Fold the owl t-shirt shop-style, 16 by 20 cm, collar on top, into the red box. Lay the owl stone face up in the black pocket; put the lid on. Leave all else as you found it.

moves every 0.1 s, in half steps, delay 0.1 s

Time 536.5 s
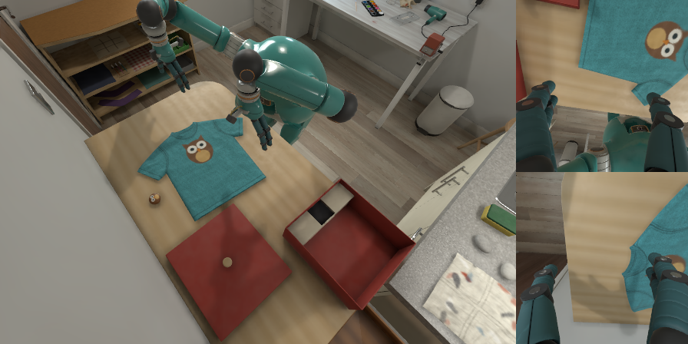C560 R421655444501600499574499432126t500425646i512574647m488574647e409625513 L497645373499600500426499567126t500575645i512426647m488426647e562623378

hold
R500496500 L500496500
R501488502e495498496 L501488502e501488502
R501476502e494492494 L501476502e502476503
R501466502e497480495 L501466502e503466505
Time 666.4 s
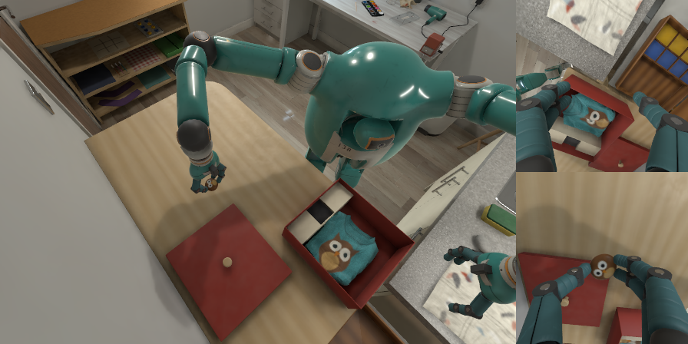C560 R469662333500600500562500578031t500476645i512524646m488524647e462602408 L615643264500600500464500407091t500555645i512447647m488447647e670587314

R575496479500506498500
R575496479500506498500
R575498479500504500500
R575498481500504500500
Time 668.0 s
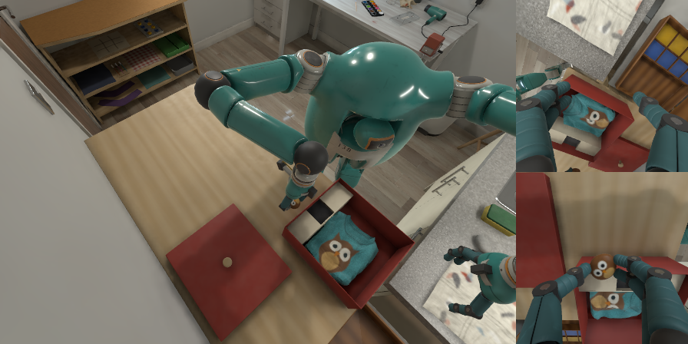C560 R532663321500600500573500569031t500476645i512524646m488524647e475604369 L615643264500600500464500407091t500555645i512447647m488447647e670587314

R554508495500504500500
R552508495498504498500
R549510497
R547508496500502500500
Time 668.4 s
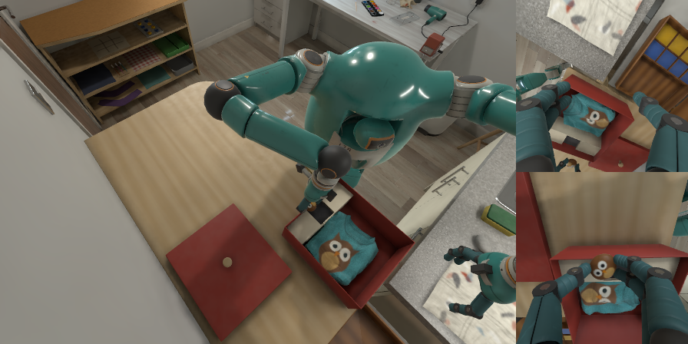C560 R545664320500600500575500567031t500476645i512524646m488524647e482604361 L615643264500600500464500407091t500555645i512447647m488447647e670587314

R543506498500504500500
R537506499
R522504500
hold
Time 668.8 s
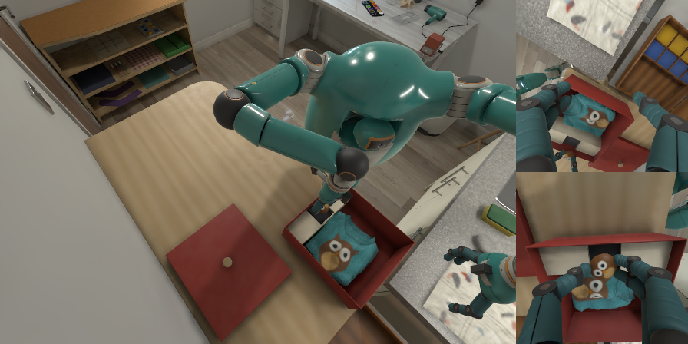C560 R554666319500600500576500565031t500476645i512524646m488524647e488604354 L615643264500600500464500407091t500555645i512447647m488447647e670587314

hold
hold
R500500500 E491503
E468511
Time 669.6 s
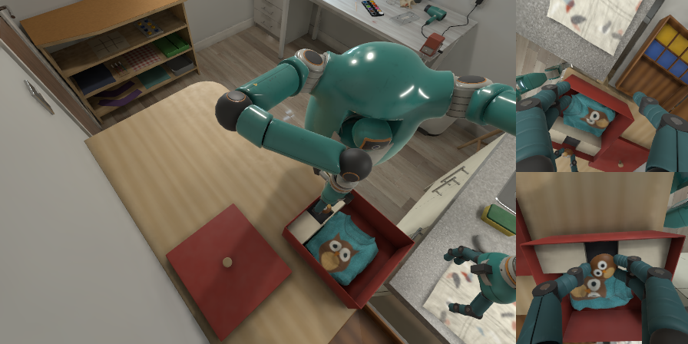C560 R555666319501600500576499565031t500476645i512524646m488524647e488605354 L615643264500600500464500407091t500555645i512447647m488447647e670587314

E400535
Rt500509498 E432524
hold
hold
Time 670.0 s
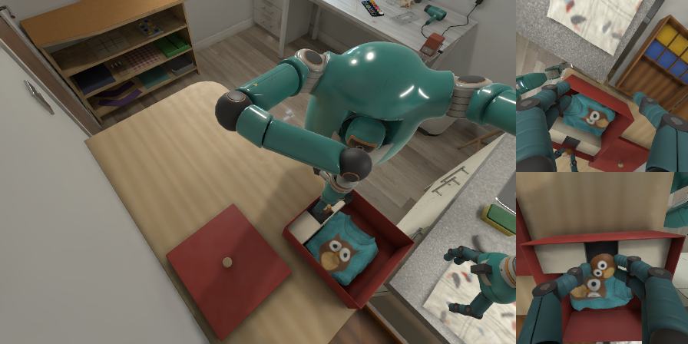C560 R555666319501600500576499565031t500476645i512524646m488524647e488605354 L615643264500600500464500407091t500555645i512447647m488447647e670587314

hold
hold
hold
hold
R500508500
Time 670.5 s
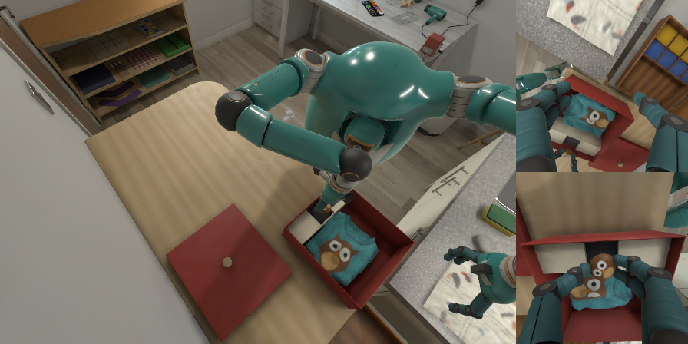C560 R555666319501600500576499565031t500476646i512523646m488523647e488605354 L615643264500600500464500407091t500555645i512447647m488447647e670587314

R499516498
R499520498501500502500
R499520498
R500520500
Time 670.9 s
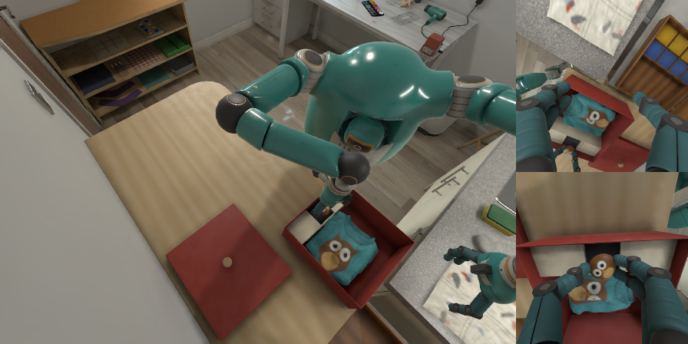C560 R555670319500600501576500565031t500476646i512523646m488523647e489606353 L615643264500600500464500407091t500555645i512447647m488447647e670587314

R500518500498500501500
hold
hold
R500500500
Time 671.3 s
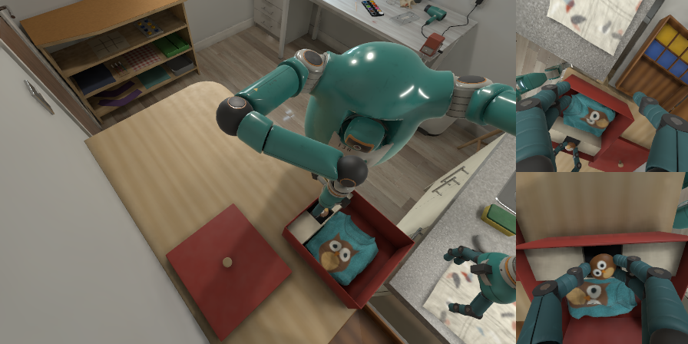C560 R555673319499600500576500565031t500475646i512523646m488523647e489608353 L615643264500600500464500407091t500555645i512447647m488447647e670587314

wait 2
R500502500
R500506500
R500508500
R500506500
R500506500
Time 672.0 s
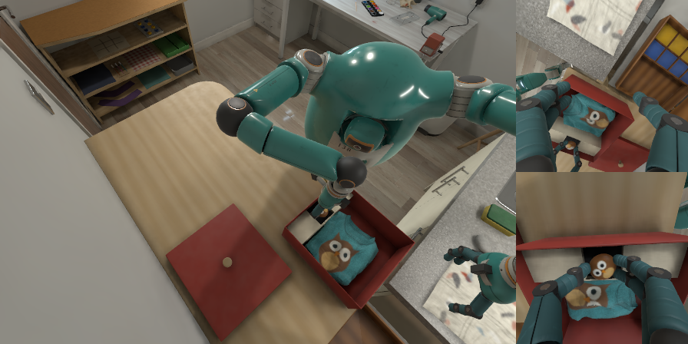C560 R555674319499600500576500565031t500475646i512523646m488523647e489608353 L615643264500600500464500407091t500555645i512447647m488447647e670587314

R500508500
R500508500
R500506500
R500506500
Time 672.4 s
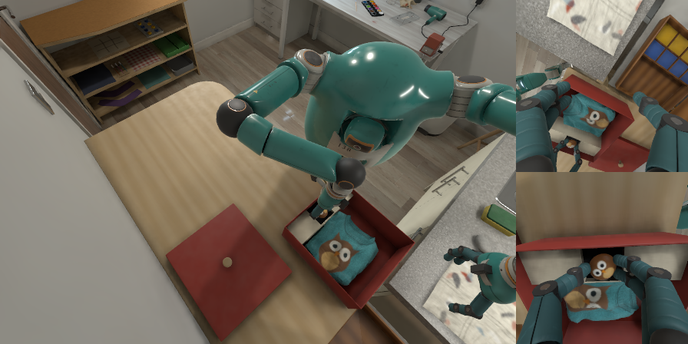C560 R555675319499600500576500565031t500475646i512523646m488523647e489609353 L615643264500600500464500407091t500555645i512447647m488447647e670587314

R500508500
R500508500
R500506500
R500498500
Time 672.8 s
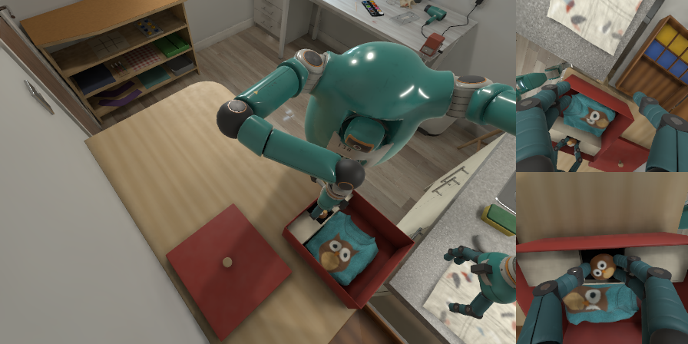C560 R555677319499600500576500565031t500476646i512523646m488523647e489610352 L615643264500600500464500407091t500555645i512447647m488447647e670587314

hold
R499498498
hold
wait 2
Rt500506498i500496499m500495498
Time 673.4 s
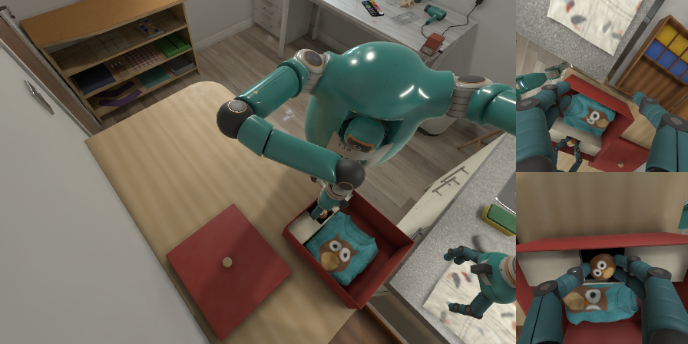C560 R555677319499600500576500565031t500476646i512523646m488523646e489610352 L615643264500600500464500407091t500555645i512447647m488447647e670587314

R498498501t500501500i500499500m500499500
R498496501t500498500i500501500m500501500
R500496500t500497500i500503500m500502500
R500496500t500496500i500504500m500503500
R500496500i500503500
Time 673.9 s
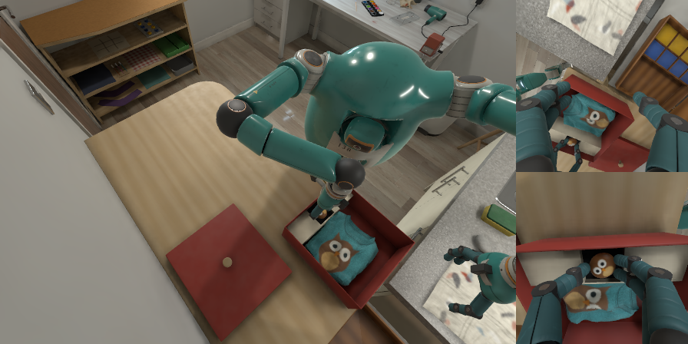C560 R555676319499600500576500565034t500474646i512525647m488525647e488610353 L615643264500600500464500407091t500555645i512447647m488447647e670587314

R500494500i500501500
R500492500t500498500
R500488500
R502482499
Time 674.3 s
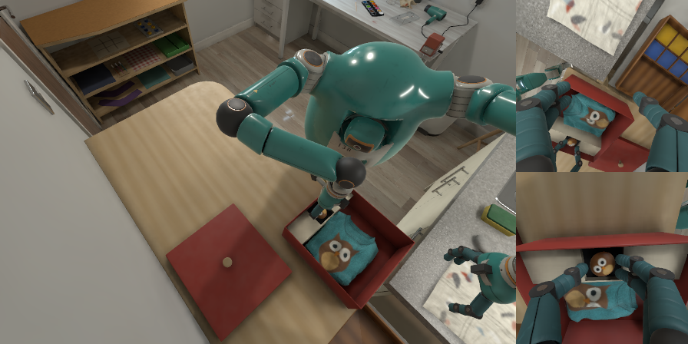C560 R555674319499600500576500565039t500471646i512527647m488527647e488609353 L615643264500600500464500407091t500555645i512447647m488447647e670587314

R502476499
R500470500t500501500
R498464501
R500462500
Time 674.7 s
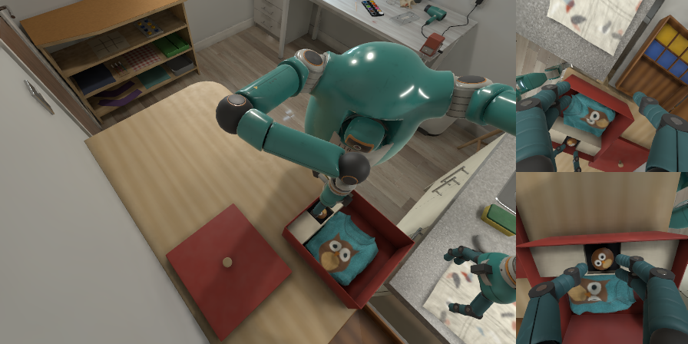C560 R555670319499600500576501565039t500471646i512527647m488527647e489606353 L615643264500600500464500407091t500555645i512447647m488447647e670587314

R500462500
R500468500502500499500
R500482500
R500494500
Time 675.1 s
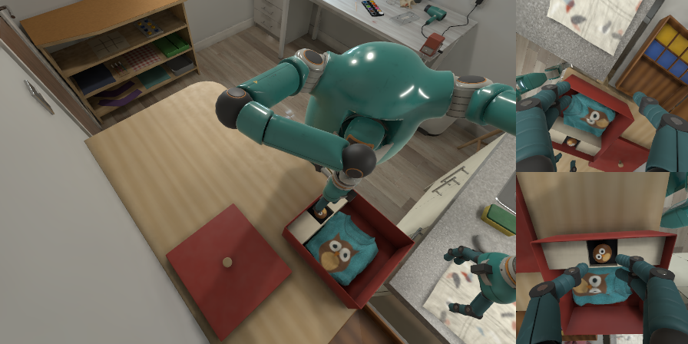C560 R555662319500600500576500565039t500472646i512527647m488527647e489603354 L615643264500600500464500407091t500555645i512447647m488447647e670587314

R500500500
hold
R497500499t500496500i500504500m500504500
R486500492t500493500i500507500m500507500
R472500484
R463500481
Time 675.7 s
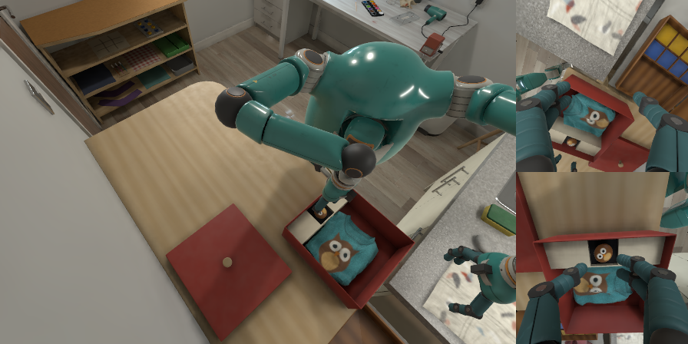C560 R554661318500600500576500565044t500469646i512530647m488530647e488603355 L615643264500600500464500407091t500555645i512447647m488447647e670587314

R460498480
R456498478
R455500476
R452500475
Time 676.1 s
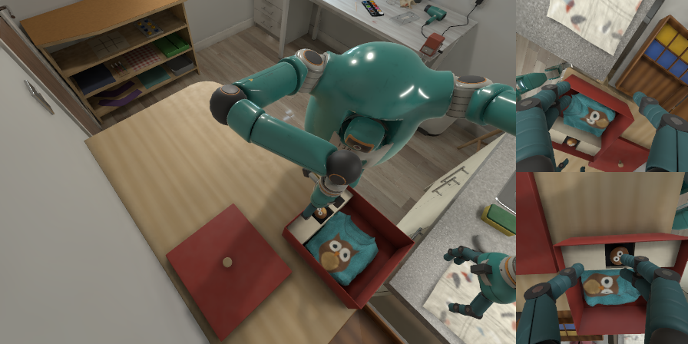C560 R545661314500600500576500565052t500465646i512534647m488534647e485603358 L615643264500600500464500407091t500555645i512447647m488447647e670587314

R448500473
R446498472
R446500472
R443500471
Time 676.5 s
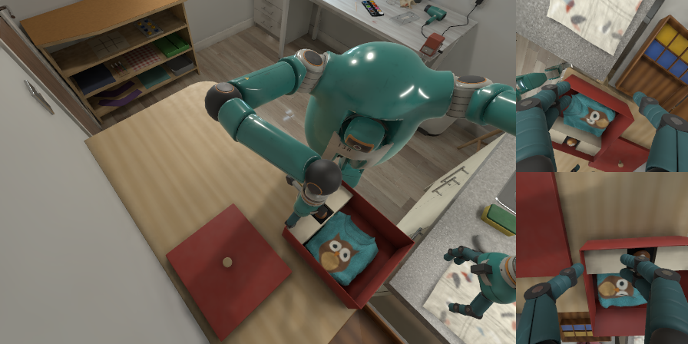C560 R535661308500600500576500565052t500465646i512534647m488534647e481605361 L615643264500600500464500407091t500555645i512447647m488447647e670587314

R442500470
R442498470
R440500471
R440502471
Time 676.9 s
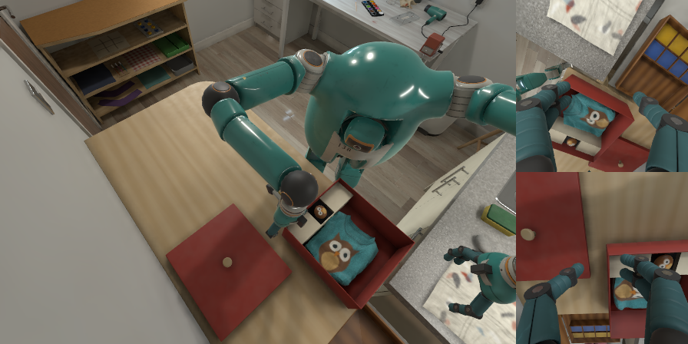C560 R523661302500600500576500565052t500465646i512534647m488534647e479606363 L615643264500600500464500407091t500555645i512447647m488447647e670587314

R440506471
R439510469
R437514470
R441516472
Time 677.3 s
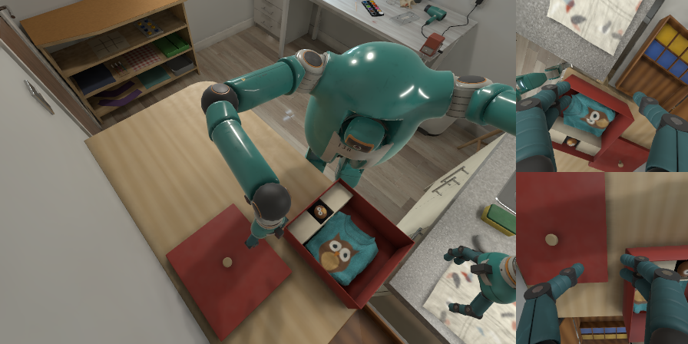C560 R508662294500600500576500565052t500465646i512534647m488534647e479608363 L615643264500600500464500407091t500555645i512447647m488447647e670587314

R444520473
R448522473
R452522475500500500500
R456522478
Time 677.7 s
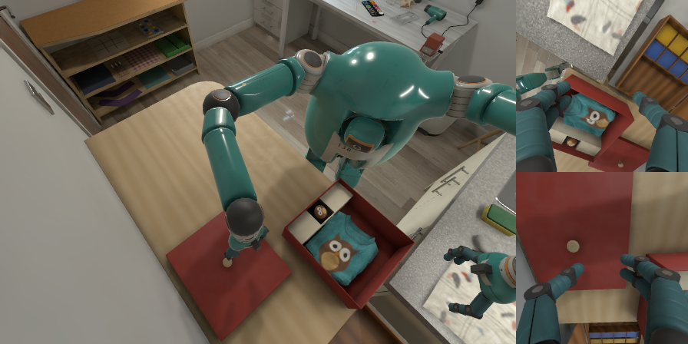C560 R497665289500600500576500565052t500465646i512534647m488534647e479611361 L615643264500600500464500407091t500555645i512447647m488447647e670587314

R460524480
R466526483
R470528485
R476530487
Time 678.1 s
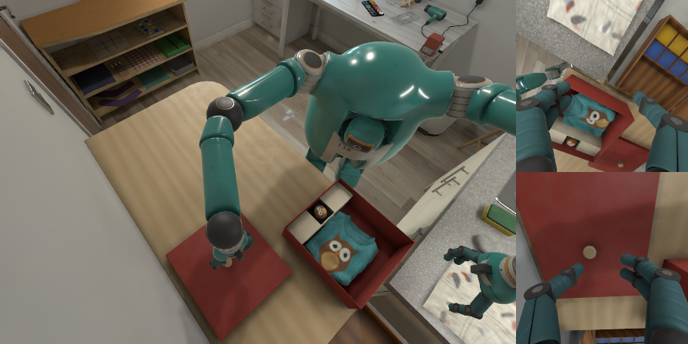C560 R487671284500600500576500565052t500465646i512534647m488534647e481614358 L615643264500600500464500407091t500555645i512447647m488447647e670587314

R481528488
R489516493
R496506498
hold
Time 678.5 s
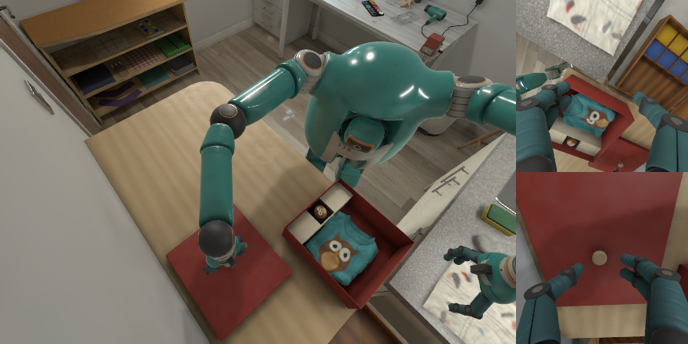C560 R482677281500600500576500565052t500465646i512534647m488534647e483617356 L615643264500600500464500407091t500555645i512447647m488447647e670587314

hold
R500506500
R499512498
R499516498
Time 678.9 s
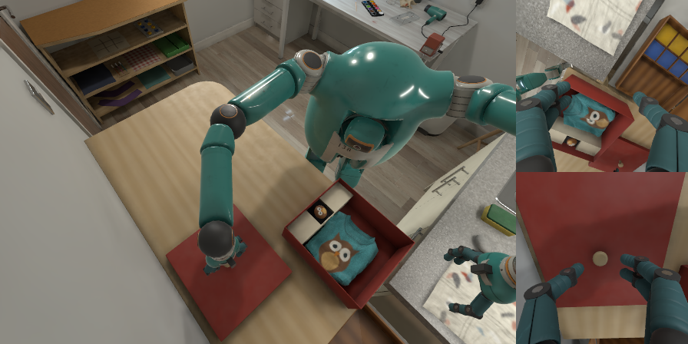C560 R482678281500600500576500565052t500465646i512534647m488534647e483617356 L615643264500600500464500407091t500555645i512447647m488447647e670587314

R500516500
R500518500
R499520498
R499520498
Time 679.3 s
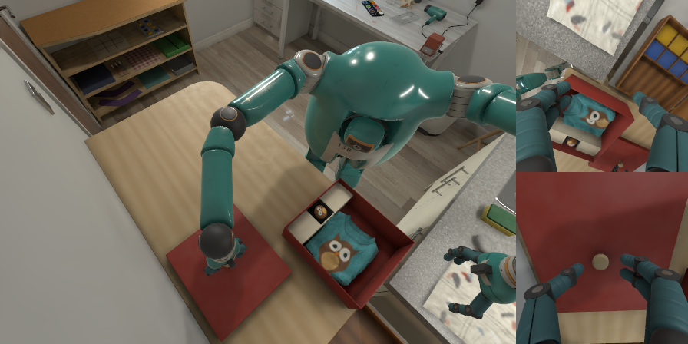C560 R482681281500600500576500565052t500465646i512534647m488534647e483619356 L615643264500600500464500407091t500555645i512447647m488447647e670587314

R500520500
R500518500
R500514500
hold
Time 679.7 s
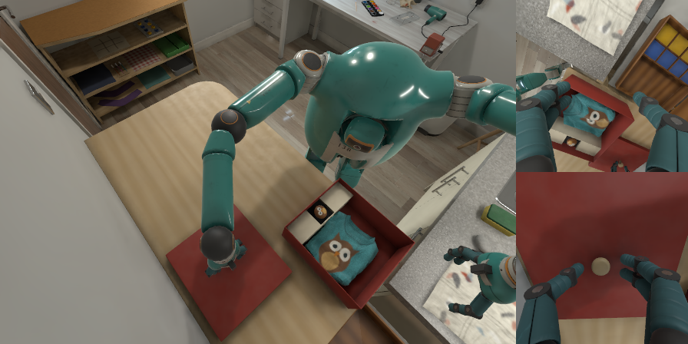C560 R482686281500600500576500565052t500465646i512534647m488534647e483621356 L615643264500600500464500407091t500555645i512447647m488447647e670587314

hold
hold
R499502498
R499504498
R500506500
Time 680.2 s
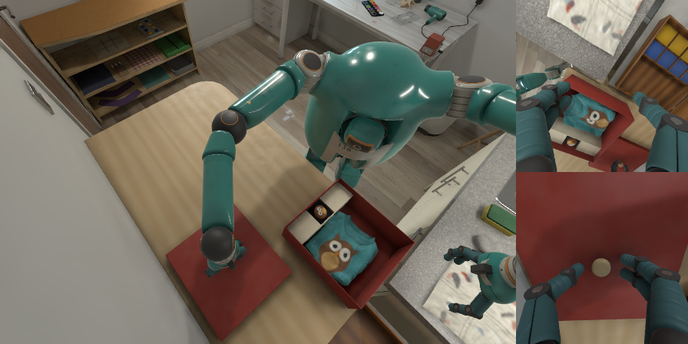C560 R482686281500600500576500565052t500465646i512534647m488534647e484622356 L615643264500600500464500407091t500555645i512447647m488447647e670587314

R500506500
R500506500
R500508500
R500508500
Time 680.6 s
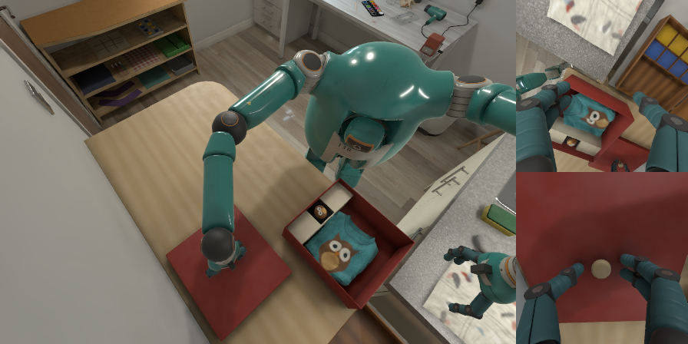C560 R482688281500600500576500565052t500465646i512534647m488534647e484622355 L615643264500600500464500407091t500555645i512447647m488447647e670587314

R500508500
R500506500
R500506500
R500510500
R500500500
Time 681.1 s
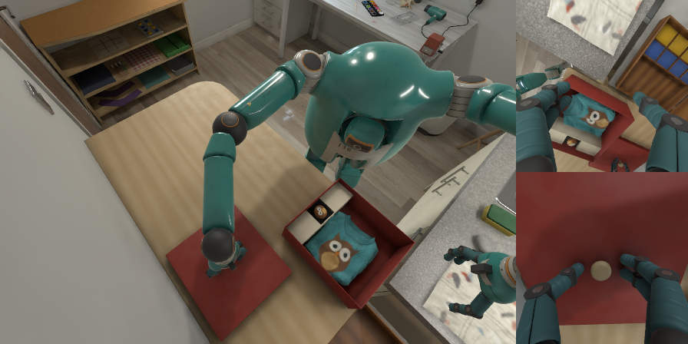C560 R482689281500600500576500565052t500465646i512534647m488534646e484623355 L615643264500600500464500407091t500555645i512447647m488447647e670587314

hold
hold
hold
Rm500501501
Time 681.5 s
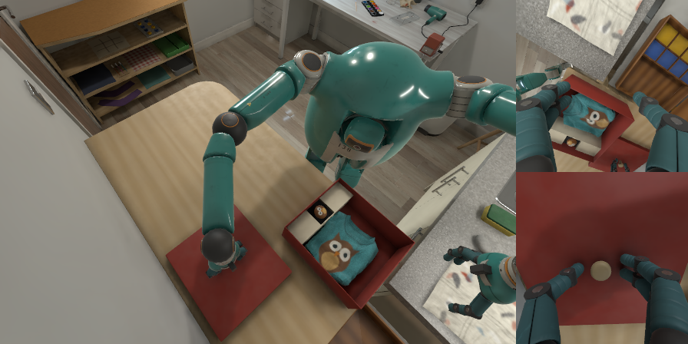C560 R482689281500600500576500565052t500465646i512534647m488533646e484623355 L615643264500600500464500407091t500555645i512447647m488447647e670588314

hold
Rt500509500i500492500m500492500
Rt500513500i500488500m500488500
Rt500513500i500488500m500487500
Rt500513500i500488500m500487500
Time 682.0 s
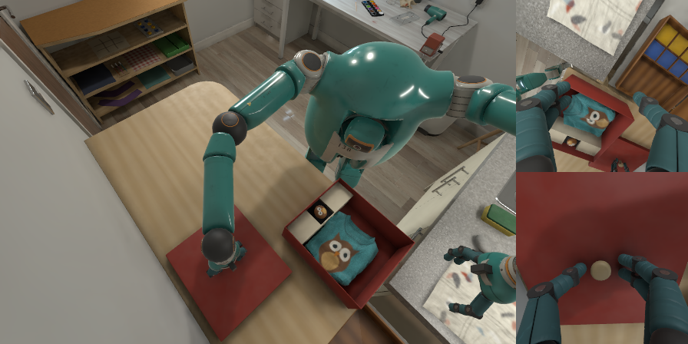C560 R482689281500600500576500565046t500469646i512531647m488532647e484623355 L615643264500600500464500407091t500555645i512447647m488447647e670587314

Rt500513500i500488500m500487500
Rt500502499i500494500m500494500
R500500500t500509495i500496497m500495497
Rt500516491i500491495m500490495
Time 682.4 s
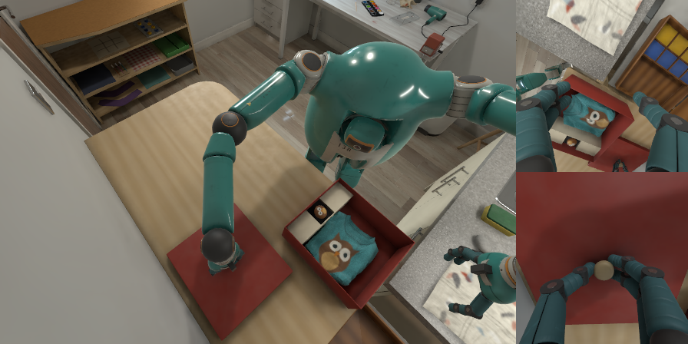C560 R482689281500600500576500565016t500483646i512516647m488516647e484623355 L615643264500600500464500407091t500555645i512447647m488447647e670587314

R500500500t500523488i500486493m500486493
Rt500520490m500486494
Rt500521490i500485494m500484494
Ri500487495
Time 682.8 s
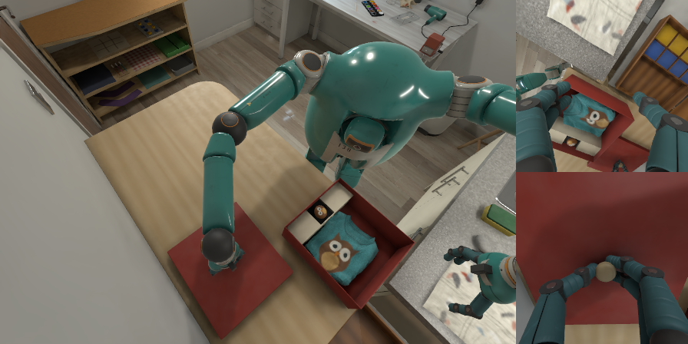C560 R482689281500600500576500565009t500488643i512512644m488514644e484623355 L615643264500600500464500407091t500555645i512447647m488447647e670587314

Rm500483494
Rm500484494
L500500500
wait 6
R500500500502500499500
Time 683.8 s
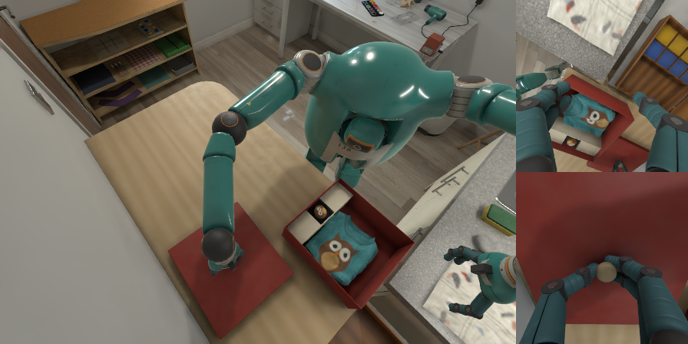C560 R482689281500600499576501565007t500489643i512511644m488514644e484623356 L615642264500600500464500407091t500555645i512447647m488447647e670587314

hold
hold
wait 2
R501492502
R502484503
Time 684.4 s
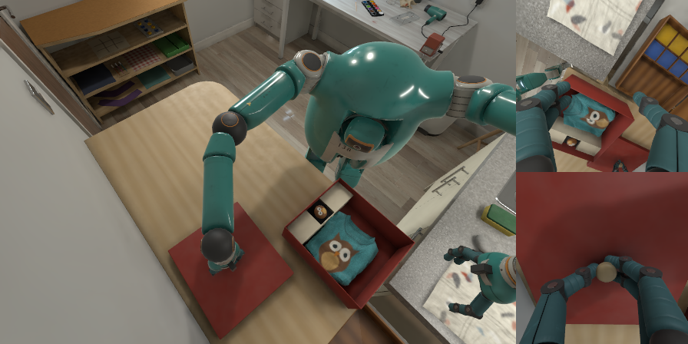C560 R482689281500600500576500565007t500489643i512511644m488514644e484623355 L615643264500600500464500407091t500555645i512447647m488447647e670587314

R502478503
R502476503
R504472502
R504470502
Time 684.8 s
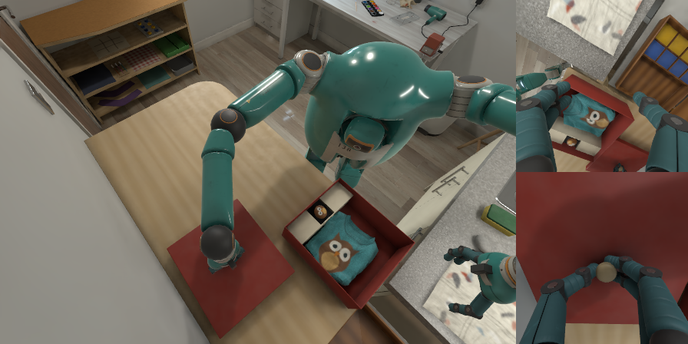C560 R482684282500600500576500565007t500489643i512511644m488514644e483621356 L615643264500600500464500407091t500555645i512447647m488447647e670587314

R503468501
R502468503
R502466503
R502468503
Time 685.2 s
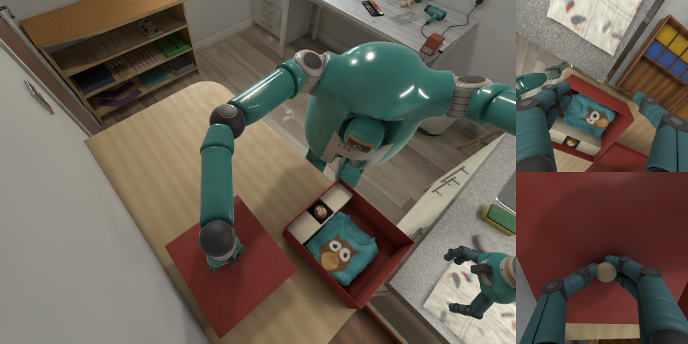C560 R483677282500600500576500565007t500489643i512511644m488514644e483618357 L615643264500600500464500407091t500555645i512447647m488447647e670587314

R504468502t500518491i500487494m500484494
R504466502
R504466502
R504468502
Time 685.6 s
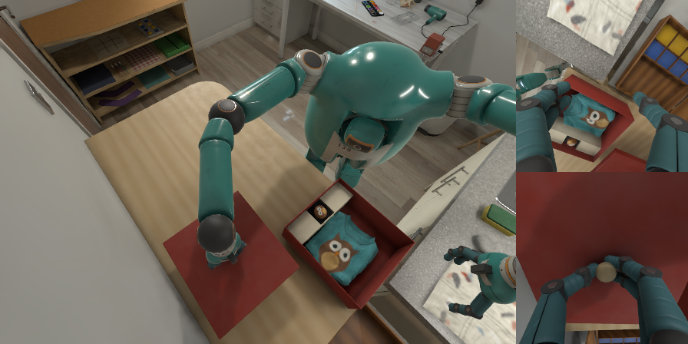C560 R483671282500600500576500565007t500488643i512511644m488514644e483614357 L615643264500600500464500407091t500555645i512447647m488447647e670587314

R503470501
R503470501
R503474501
R504476502
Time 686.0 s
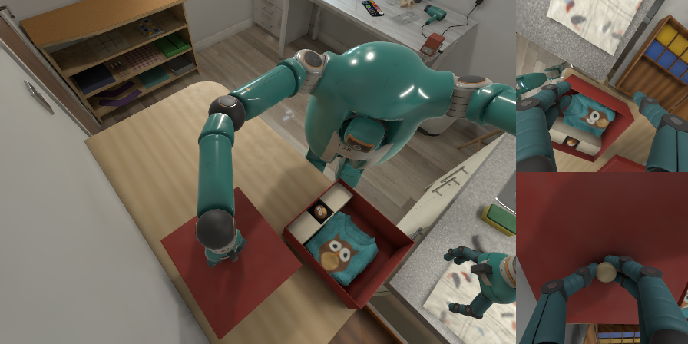C560 R484663283500600500576500565007t500488643i512511644m488514644e483611357 L615643264500600500464500407091t500555645i512447647m488447647e670587314

R504478502
R503480501
R502488499
hold
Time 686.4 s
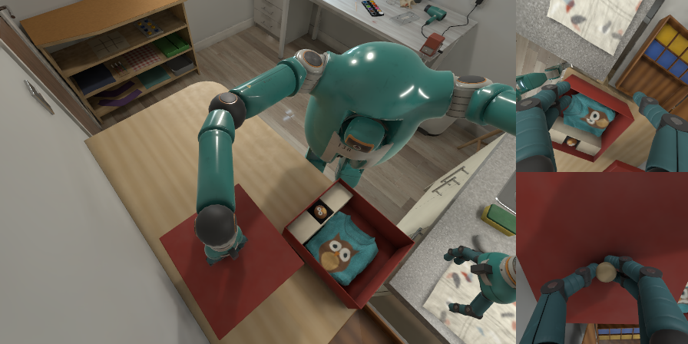C560 R485659283500600500576500565007t500488643i512511644m488514644e483609357 L615643264500600500464500407091t500555645i512447647m488447647e670587314

hold
hold
R514498501
R529496499
R538494498498498501500
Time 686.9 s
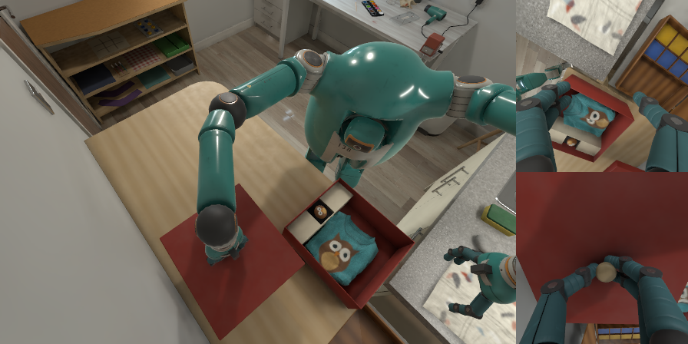C560 R486659283500600500576500565007t500488643i512511644m488514644e484609357 L615643264500600500464500407091t500555645i512447647m488447647e670587314

R539494499
R542496500
R545496501499500498500
R548496502497498499500
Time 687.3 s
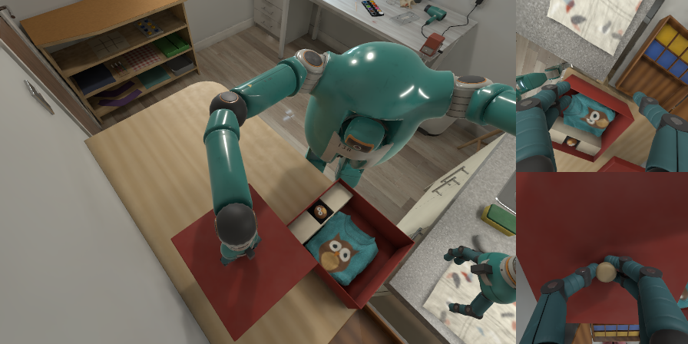C560 R494658283500600500576501566007t500488643i512511644m488514644e484608357 L615643264500600500464500407091t500555645i512447647m488447647e670587314

R549494500
R552494501
R553496503498498501500
R554496505
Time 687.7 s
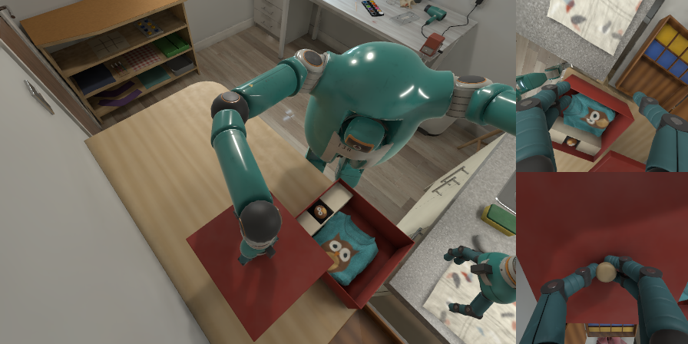C560 R504657283500600498575501566007t500488643i512511644m488514644e486607356 L615643264500600500464500407091t500555645i512447647m488447647e670587314

R556496504497498499500
R557496505
R559498509500498500500
R560498510498498501500
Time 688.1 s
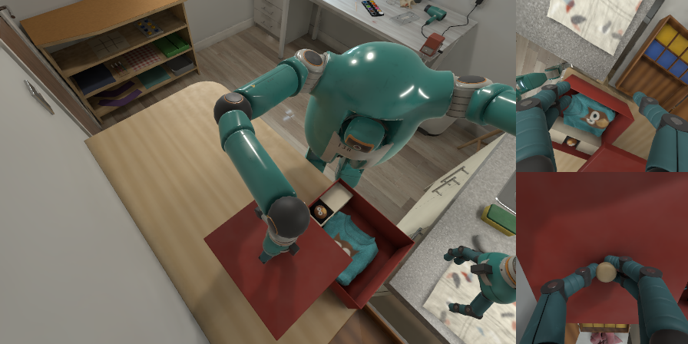C560 R516656284500600497574503567007t500488643i512511644m488514644e488606354 L615643264500600500464500407091t500555645i512447647m488447647e670587314

R560498510
R563498511
R568500515
R570500519
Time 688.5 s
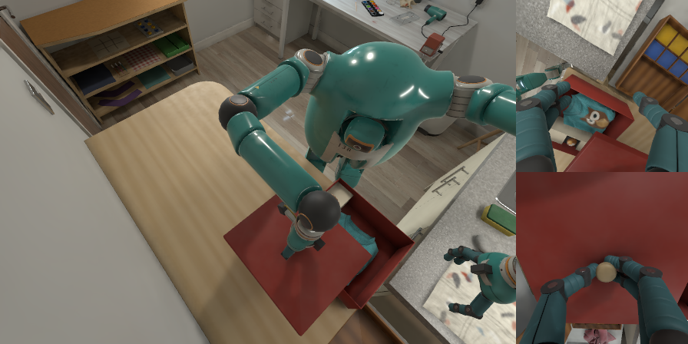C560 R531656287499600496573503568007t500488643i512511644m488514644e491606351 L615643264500600500464500407091t500555645i512447647m488447647e670587314

R571500520
R572502522
R572502522
R569502521
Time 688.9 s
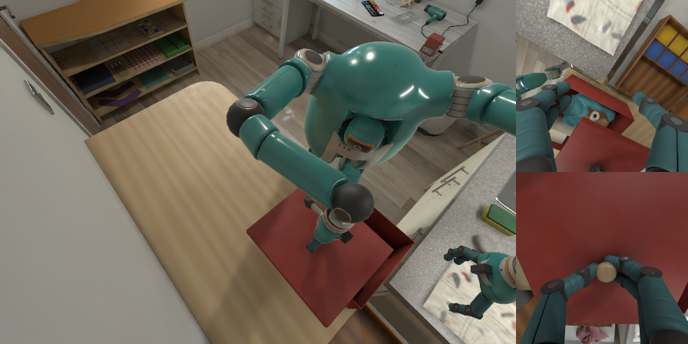C560 R546656291499600496573503568007t500488643i512511644m488514644e496605348 L615643264500600500464500407091t500555645i512447647m488447647e670587314

R564502520e528490485
R556502520
R551502518
R542502515
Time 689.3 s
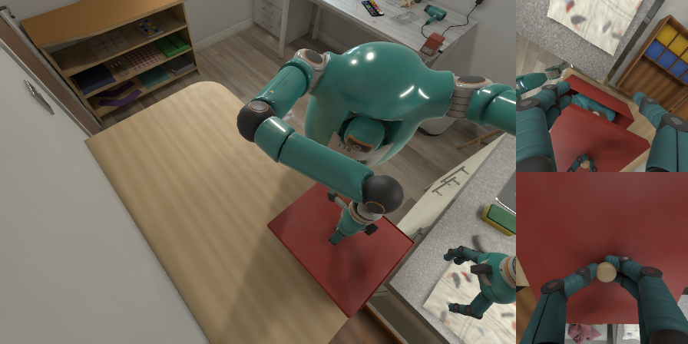C560 R560657296499600496573503568007t500488643i512511644m488514644e502603344 L615643264500600500464500407091t500555645i512447647m488447647e670588314

R535502512500498500500
R526502508
R519504505
R514506503
